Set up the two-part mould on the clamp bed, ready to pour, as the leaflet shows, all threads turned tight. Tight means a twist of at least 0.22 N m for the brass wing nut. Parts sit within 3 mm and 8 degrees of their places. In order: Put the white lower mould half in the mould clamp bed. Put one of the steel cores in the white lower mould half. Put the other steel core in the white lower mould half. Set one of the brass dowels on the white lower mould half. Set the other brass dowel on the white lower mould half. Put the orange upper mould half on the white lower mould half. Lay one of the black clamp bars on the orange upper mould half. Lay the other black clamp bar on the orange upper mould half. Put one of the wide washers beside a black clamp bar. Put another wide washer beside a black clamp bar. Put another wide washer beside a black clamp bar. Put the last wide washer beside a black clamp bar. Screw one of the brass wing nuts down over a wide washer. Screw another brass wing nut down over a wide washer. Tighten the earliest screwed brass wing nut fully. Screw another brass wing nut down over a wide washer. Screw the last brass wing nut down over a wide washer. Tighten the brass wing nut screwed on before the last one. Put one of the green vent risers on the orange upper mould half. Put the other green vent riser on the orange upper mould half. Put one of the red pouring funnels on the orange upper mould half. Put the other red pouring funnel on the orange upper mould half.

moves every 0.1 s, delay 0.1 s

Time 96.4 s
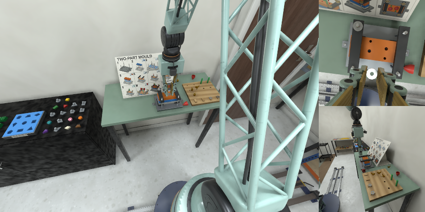C549 R514644400502600501598498520023e530461336

R476511494
R489511498
R497510499
R500507500
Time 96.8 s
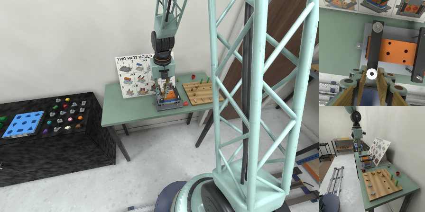C549 R505648398501600500598499520023e523463337

hold
hold
hold
hold
R500501499
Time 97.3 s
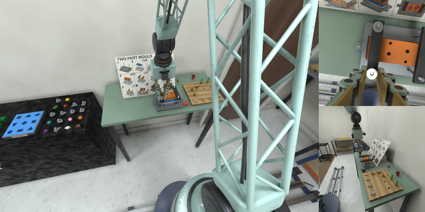C549 R505649398500600500598500520023e523464339

R500503499
R500504500
R500505501
R500505500
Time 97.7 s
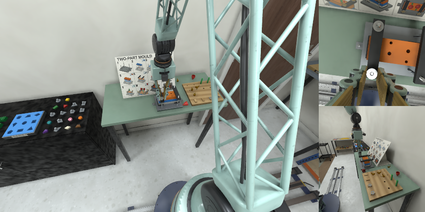C549 R505650398500600500598500520023e523464339

R500505500
R500504500
R500505500
R500505500
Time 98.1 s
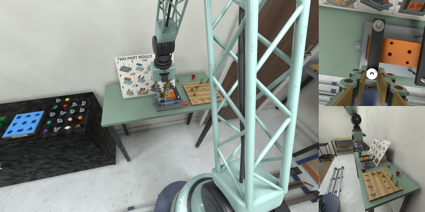C549 R505652398500600500598500520023e523465341

hold
hold
hold
hold
hold
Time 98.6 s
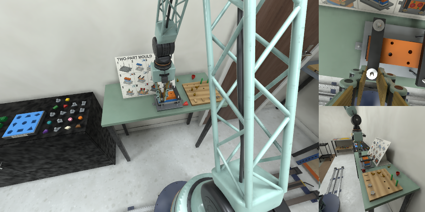C549 R505653398500600500598500520023e522466342

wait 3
R500500500499500500511
hold
R500500500500500500500
hold
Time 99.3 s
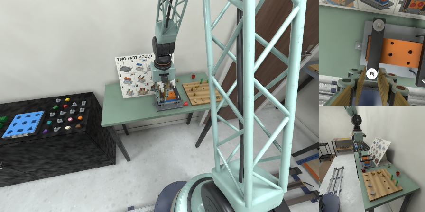C549 R505653398500600500598500520034e522466342

R500497499
R500490500
R506484499
R520483496
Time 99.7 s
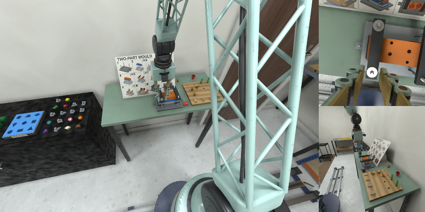C549 R505650398500600500598500520034e523465341

R535487494500500500503
R546495491500500500503
R552504491500500500503
R554508491
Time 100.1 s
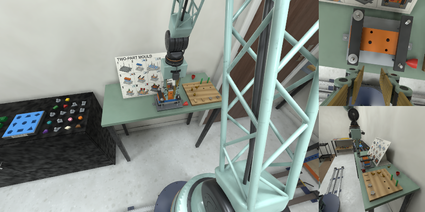C549 R521646395499600501598501520037e532460335

R554509492
R554511496
R554512501
R554512506
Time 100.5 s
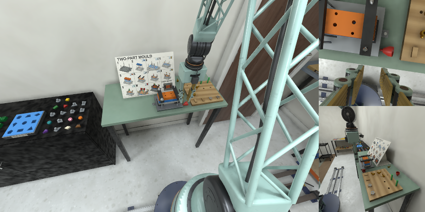C549 R545650393498600501598502520037e546460337

R552511511
R551511517
R550511522
R548511527
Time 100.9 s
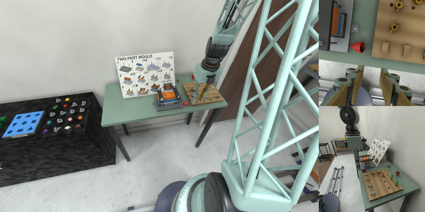C549 R567655398497600500598503520037e560465344

R546512530
R544512531
R542510530
R536509526
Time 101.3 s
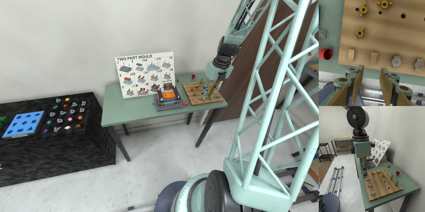C549 R586660411498600499598502520037e572472352

R527507520
R517505513
R508502507
R503501503
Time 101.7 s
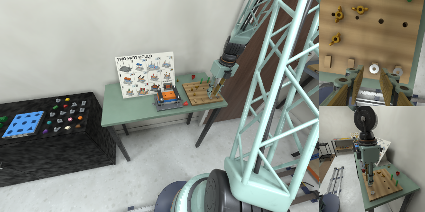C549 R596662418498600499598502520037e580478357

hold
hold
R499500500500500499500
hold
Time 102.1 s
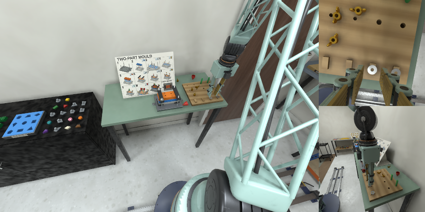C549 R597662419500600500598500520037e580478358

R500500500
R500502500
R500508501
R500515501
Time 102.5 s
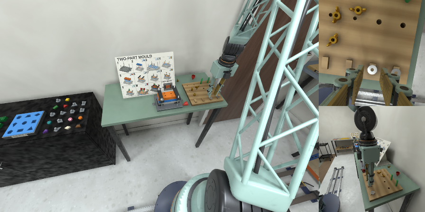C549 R597663419500600500598500520037e579478358

R501520500
R501519500
R500512500
R500504500
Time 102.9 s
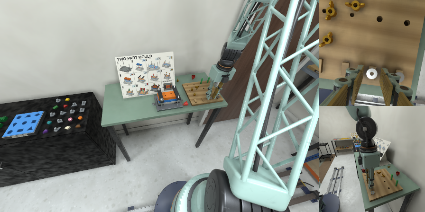C549 R597671419500600500598500520037e581483363

hold
R500500500500500500481
R500500500
hold
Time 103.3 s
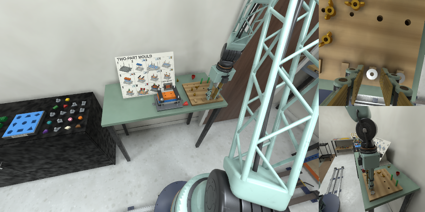C549 R597671419500600500598500520037e581483363

hold
hold
hold
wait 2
R499492500
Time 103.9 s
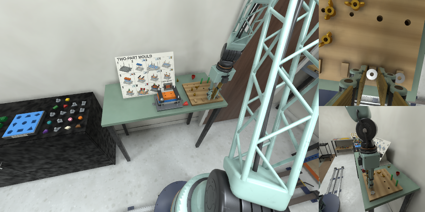C549 R597671419500600500598500520023e581484363

R496483501
R484474502
R471472505
R459473506
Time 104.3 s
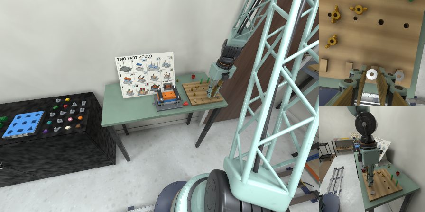C549 R594665419500600500598500520023e578479359

R452476507
R449479508
R448481508
R448483509
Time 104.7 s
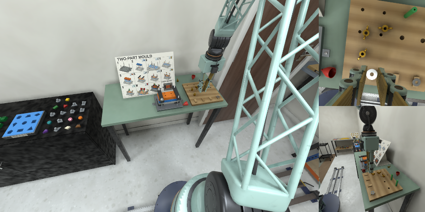C549 R575654422502600500598498520023e564473355

R447484508
R447485508
R447487508
R446490509
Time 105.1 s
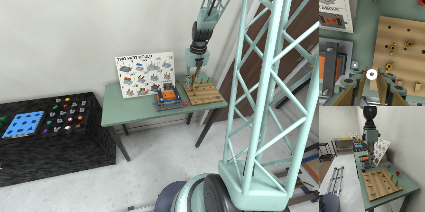C549 R552646426502600500598498520023e550470352

R448495508
R460504507
R475513504
R489515502
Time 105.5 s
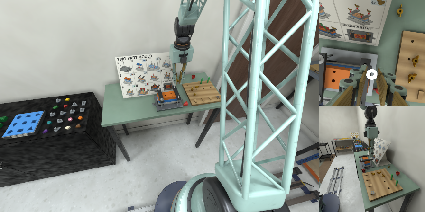C549 R531644429502600499598498520023e539471352

R497512501
R500506500
hold
hold
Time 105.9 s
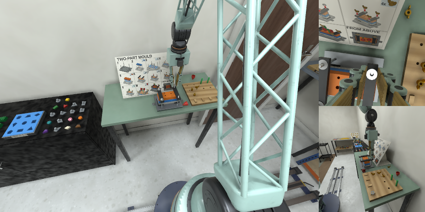C549 R528649429500600500598500520023e537473355

R501501500
hold
R500500500
hold
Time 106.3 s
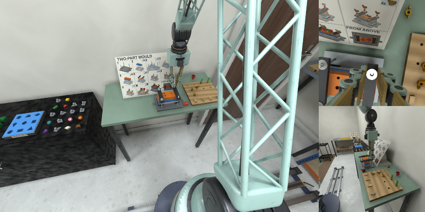C549 R528649429500600500598500520023e537473355

R500500500
R500502500
R500503500
R500504500
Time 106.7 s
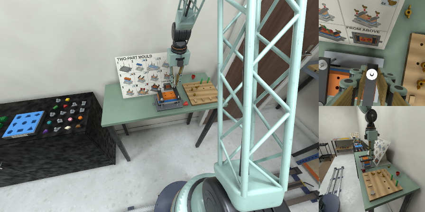C549 R528649429500600500598500520023e537473355

R500505500
R500505500
R500505500
R500504500
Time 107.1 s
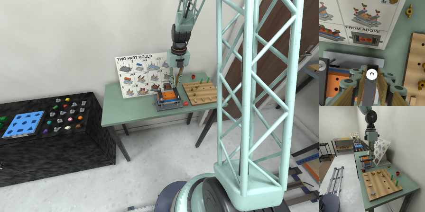C549 R528651429500600500598500520023e537474357

R500505500
R500504500
R500503500
R500500500
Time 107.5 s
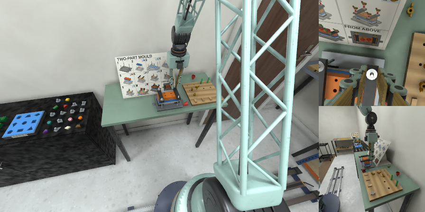C549 R528653429500600500598500520023e537475358

hold
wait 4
R500500500500500500511
hold
hold
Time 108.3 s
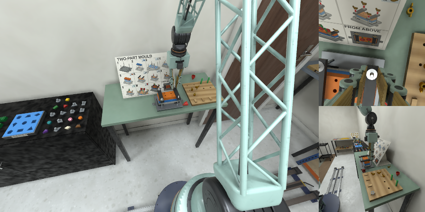C549 R528653429500600500598500520023e537475358

hold
hold
R501494500
R501487500
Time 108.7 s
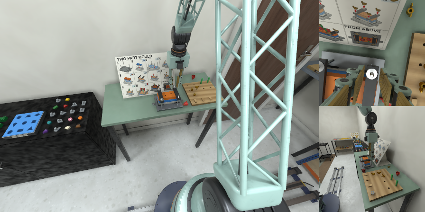C549 R528653429500600500598500520034e537475358

R511482501
R525484503
R539491506
R548500507
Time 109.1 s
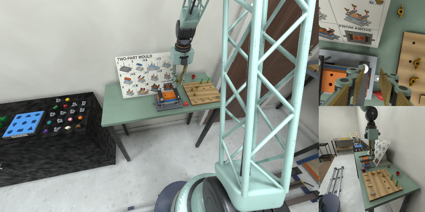C549 R535646430500600500598500520034e540472354

R552508507
R553511506
R552512503
R553513500
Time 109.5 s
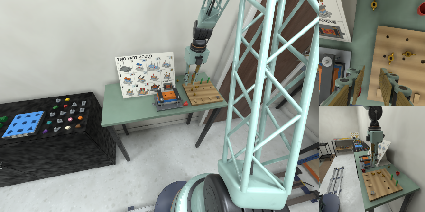C549 R558649433499600499598501520034e553474357

R553513497
R552512494
R551512490
R551512486
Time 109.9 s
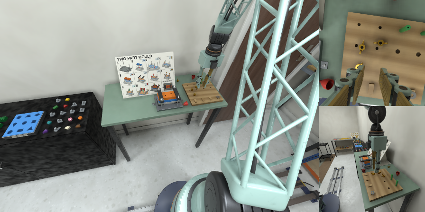C549 R580655431498600500598502520034e567477359

R550513484
R549512483
R543510485
R535508488
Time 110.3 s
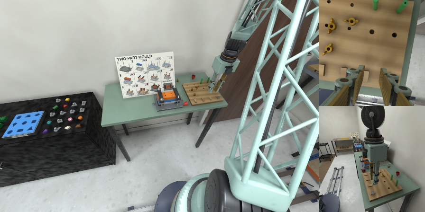C549 R602660425498600500598502520034e581479359

R524506492
R514504495
R506502497
hold
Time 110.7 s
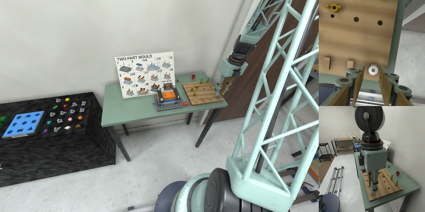C549 R611662422499600500598501520034e588481358

hold
hold
R501506501
R501513502
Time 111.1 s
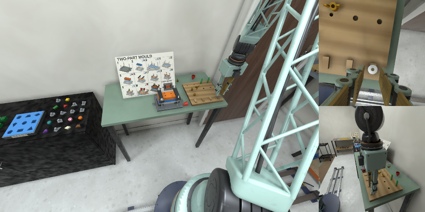C549 R612662421500600500598500520034e588481358

R501520501
R500520500
R500514500
R500506500
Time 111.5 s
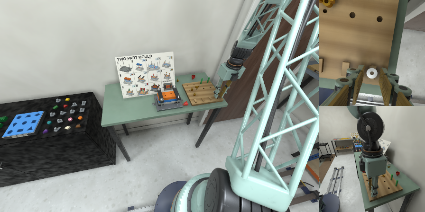C549 R612670422500600499598500520034e590485362

hold
R500500500501500500484
hold
hold
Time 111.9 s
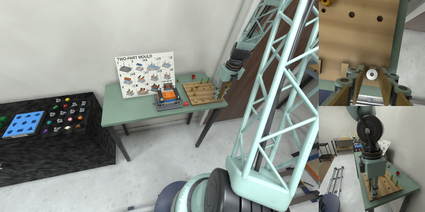C549 R612671422500600500598500520029e590486363

hold
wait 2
R500492500
R497484499
R485476496
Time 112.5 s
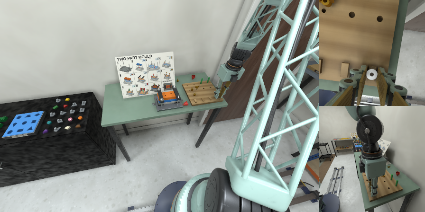C549 R612670422500600500598500520023e590485362

R471474494
R459474491
R452478489
R450481489
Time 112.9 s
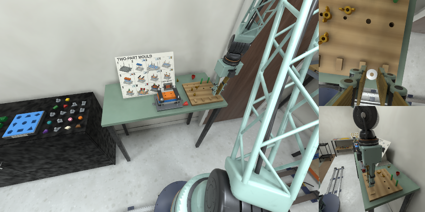C549 R601659419501600501598499520023e581476355

R449482489
R449484489
R448486489
R448487489
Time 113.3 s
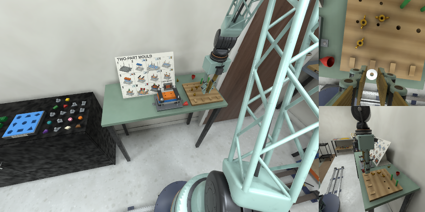C549 R579651414502600501598498520023e566469349

R448487488
R448488488
R447489488
R447493489
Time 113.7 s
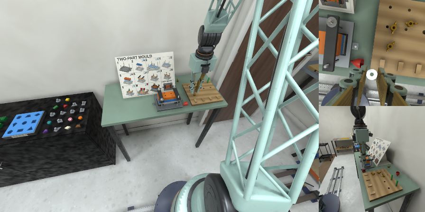C549 R557645409502600501598498520023e553463342

R450497489
R462506492
R476513494
R489515498
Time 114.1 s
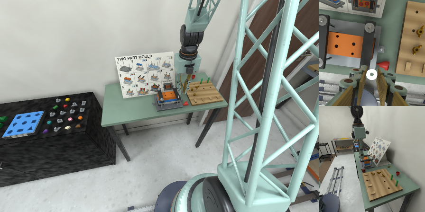C549 R537644405502600501598498520023e541461339

R496512499
R500506500
hold
R500500500
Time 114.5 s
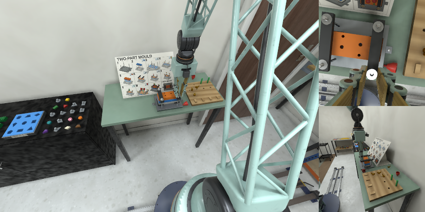C549 R533649404500600500598500520023e540464342

hold
hold
hold
hold
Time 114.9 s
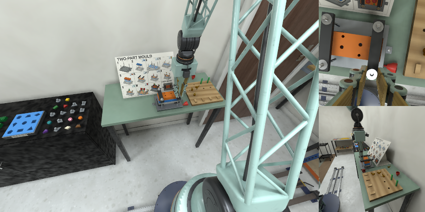C549 R533649404500600500598500520023e540464342

R500501500
R500502500
R500504500
R500504500
R500505500
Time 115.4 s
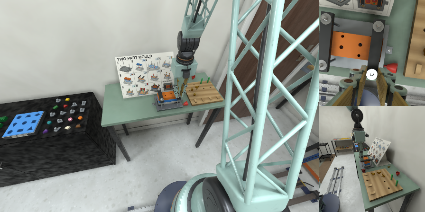C549 R533650404500600500598500520023e540464343

R500505500
R500505500
R500504500
R500504500
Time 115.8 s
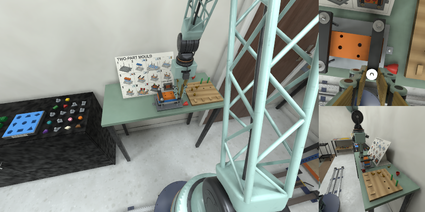C549 R533652404500600500598500520023e540465345

R500504500
hold
R500500500
hold
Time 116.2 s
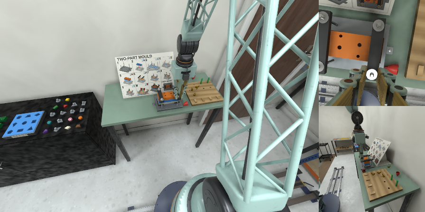C549 R533653404500600501598500520023e540466346

hold
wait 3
R500500500500500500511
hold
hold
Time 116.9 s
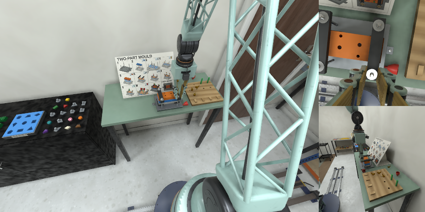C549 R533653404500600500598500520024e540466346

hold
R500499500
R501492500500501500500
R503485502500502500500
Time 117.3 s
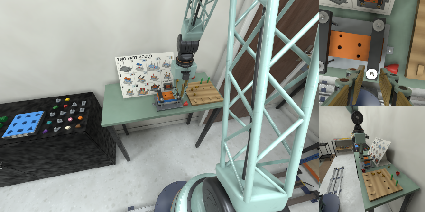C549 R533653404500600500598500520034e540466345

R514481510500506500500
R527483520499511500500
R539489526499514500500
R544495530500515500500
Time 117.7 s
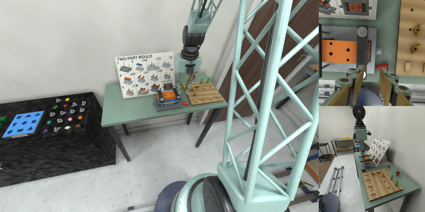C549 R541645410500600500600500508034e544463342

R546502531500515499500
R545508530500515499500
R539518527501514499500
R532527522501513498500
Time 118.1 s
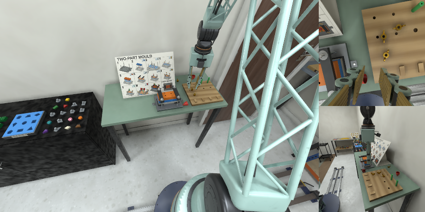C549 R560647423498600499599501486034e555468349

R521532515501512498500
R512532508502510498500
R506523503502506498500
R501515501502503498500
